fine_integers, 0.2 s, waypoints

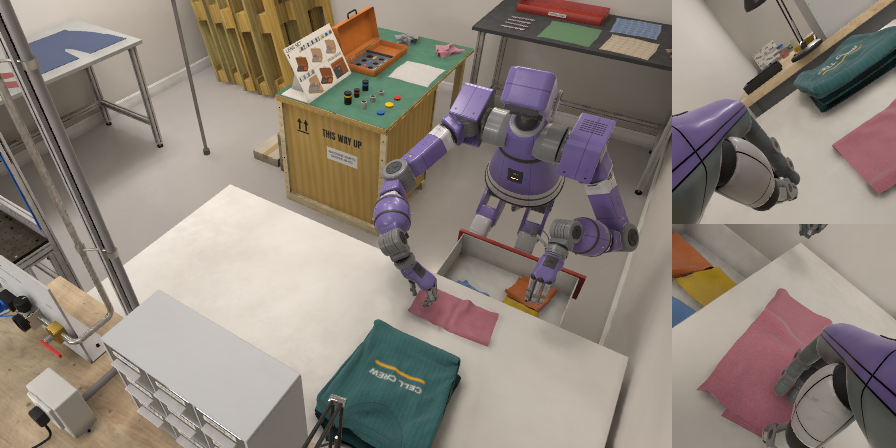R 573 -81 830, -1 0 -100, -5 100 0, 29, tips 15 24 125, 21 69 126, 4 69 126, -13 70 122. L 468 212 903, 37 0 -93, -93 1 -37, 0, tips 14 -43 124, 21 -52 126, 4 -51 125, -13 -51 122. Base. Camera 1580 289 2067, -62 -42 -67, -55 83 -2
57342,-8080,83037,715,-31347,-37,2939,1499,2444,12464,2075,6891,12558,424,6875,12584,-1261,6963,12185,46789,21248,90314,-20045,20217,-3912,0,1449,-4251,12426,2148,-5209,12610,381,-5121,12526,-1258,-5071,12169,0,0,0

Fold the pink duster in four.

57343,-8080,81737,707,-31357,-33,2947,1517,2468,12499,2074,6836,12512,423,6867,12587,-1264,6956,12188,46790,21243,90311,-20044,20218,-3915,0,1458,-4639,12305,2076,-4896,12507,385,-5083,12509,-1259,-5064,12170,11,2,0
